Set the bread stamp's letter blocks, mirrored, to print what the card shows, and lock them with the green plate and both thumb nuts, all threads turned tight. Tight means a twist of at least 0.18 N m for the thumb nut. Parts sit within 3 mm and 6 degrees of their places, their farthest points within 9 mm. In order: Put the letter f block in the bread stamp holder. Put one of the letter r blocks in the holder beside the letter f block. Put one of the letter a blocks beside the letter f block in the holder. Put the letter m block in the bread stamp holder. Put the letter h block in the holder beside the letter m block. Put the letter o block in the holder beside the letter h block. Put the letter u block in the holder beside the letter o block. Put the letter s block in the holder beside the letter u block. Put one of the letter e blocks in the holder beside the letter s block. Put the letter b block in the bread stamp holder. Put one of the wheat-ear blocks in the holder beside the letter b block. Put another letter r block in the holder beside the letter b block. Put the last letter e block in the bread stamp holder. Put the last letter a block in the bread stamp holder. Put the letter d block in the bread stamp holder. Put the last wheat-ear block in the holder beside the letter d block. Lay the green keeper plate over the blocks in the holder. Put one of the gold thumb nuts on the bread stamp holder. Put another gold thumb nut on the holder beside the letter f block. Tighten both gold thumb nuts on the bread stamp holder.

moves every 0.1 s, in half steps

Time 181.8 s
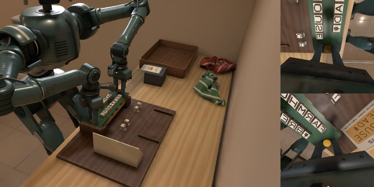C534 R464658430499600501564501423031e412594377 L488657487500600500412500547031e507572552

R500500500500390500500 L500500500500390500500e495484497
R500500500500388500500 L500500500500388500500
R500500500500390500500e500496498 L500500500500390500500
R500500500500390500500 L500500500500390500500
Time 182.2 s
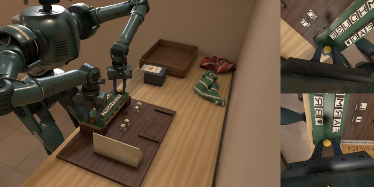C534 R464658430499600501600501496031e412594377 L488657486500600499406500467031e506569551

R500500500500388500500 L500500502500388500500
R500500500500388500500e502494500 L500500500500390500500e493482495
R500500498500390500500 L500500500500390500500
R500500500500390500500 L500500500500388500500
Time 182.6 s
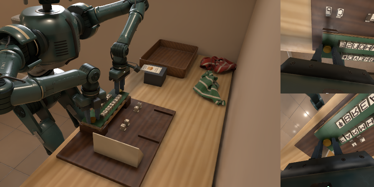C534 R464658430499600501570500571031e412593377 L488657487500600499462499408031e505565550

R500502500500390500500 L500500500500390500500e491480491
R500500500500404500469 L500500500500406500469
R500500500498482500500 L500500500500482500500
R500500500498564500500 L500500500500564500500
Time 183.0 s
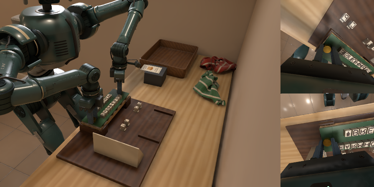C534 R464658430499600501533500594025e412594377 L488657486500600499504499400025e504563548

R500500500500604500500e500496500 L500500500500604500500e507514505
R500500500500612500500 L500500500500612500500
R500500500500612500500 L500500500500612500500
R500500500502612500500 L500500500500612500500
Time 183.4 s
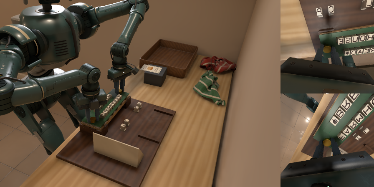C534 R464658430499600500595501532025e412594377 L488657486500600499424500435024e506567550

R500500500502610500500e500500498 L500500500500610500500
R502500500500612500500 L500500500500610500500
R502500500500612500500 L500500502500612500500e503510506
R502500500500610500500 L500500502500610500500
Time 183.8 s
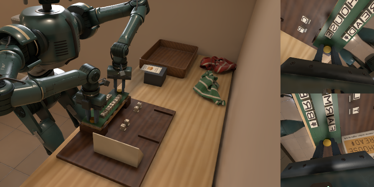C534 R463658430499600501588501452025e412594377 L488657486500600499401500512024e507570551

R502500500500612500500e502498500 L500500500500612500500
R502500500500612500500 L500500500500612500500
R502500500500612500500 L500500500500610498500
R502500500500610500500 L502500500500610498500e503508506
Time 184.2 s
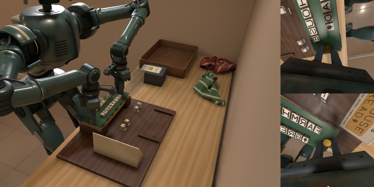C534 R463658430499600501523501403025e412595377 L487657487500600500442501581024e508573552

R502500500500610500500e502498500 L502500500500612500500
R502500500500612500500 L502500500500612500500
R502500500500612500500 L500500500500610500500e502506502
R502500500500610500500 L500500500500610500500
